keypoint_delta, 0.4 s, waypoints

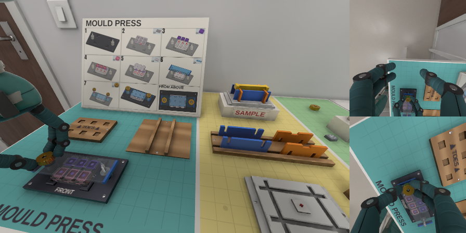R -245 194 158, 0 100 0, 47 0 88, 17, tips 0 -19 145, 12 13 145, -12 18 147. L -428 103 174, 0 100 0, 15 0 99, 50, tips 0 34 146, 12 -33 146, -12 -32 146. Base. Head -12 34. Camera 242, 0 57 82, 100 0 0

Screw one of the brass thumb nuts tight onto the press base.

R502500499496501489507501510t500494500i500509500m500505500 L501499500500501504499501495t500500500i500500500m500500500 B500500500
